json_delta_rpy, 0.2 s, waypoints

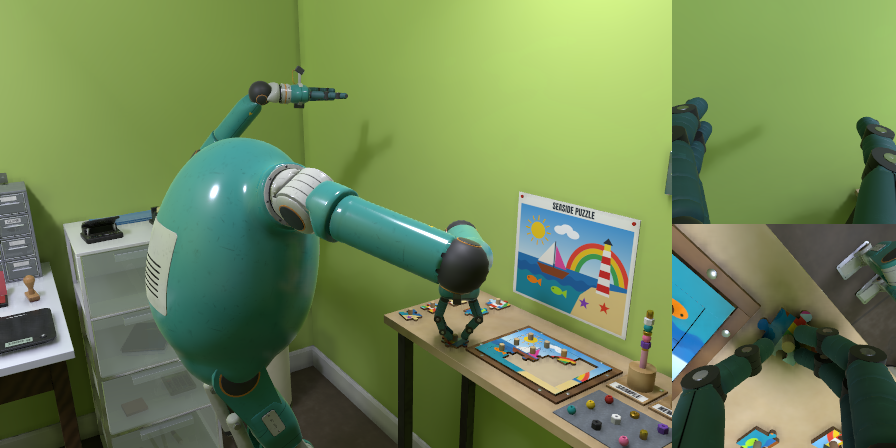R 376 -306 26, -1 0 -100, -74 67 1, 17, tips 0 -18 146, 12 17 146, -12 16 147. L 451 349 533, 96 -27 -7, -27 -96 2, 126, tips 0 75 145, 12 -74 147, -12 -74 147. Base. Camera -451 -1201 650, 48 83 -28, 86 -50 -3

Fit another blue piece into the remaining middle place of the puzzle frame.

{"right": {"position": {"x": 0.0, "y": 0.0, "z": -0.2}, "grip": 0.09, "thumb": {"thumb_x": 0.0, "thumb_y": 3.1, "thumb_z": 0.0}, "index": {"index_x": 0.0, "index_y": -3.1, "index_z": 0.0}, "middle": {"middle_x": 0.0, "middle_y": -4.1, "middle_z": 0.0}}, "left": {"position": {"x": -0.1, "y": 0.0, "z": 0.2}}, "base": {"forward": -0.3, "left": 0.1, "turn_left": 0.0}}
